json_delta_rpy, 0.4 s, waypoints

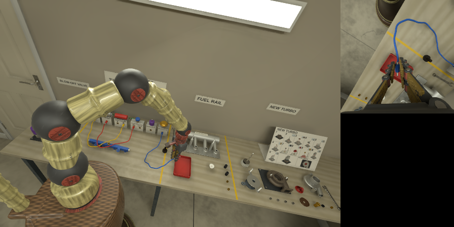R 266 -477 1015, 0 -1 -100, 91 42 0, 13. Base. Camera -298 -264 1867, 75 -16 -64, -9 -98 15

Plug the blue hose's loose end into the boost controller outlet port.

{"arm": {"position": {"x": 95.9, "y": 110.7, "z": -0.5}, "rotation": {"roll": 0.4, "pitch": -0.1, "yaw": 18.4}, "grip": 0.00}, "base": {"forward": 0.1, "left": 0.0, "turn_left": 0.0}}
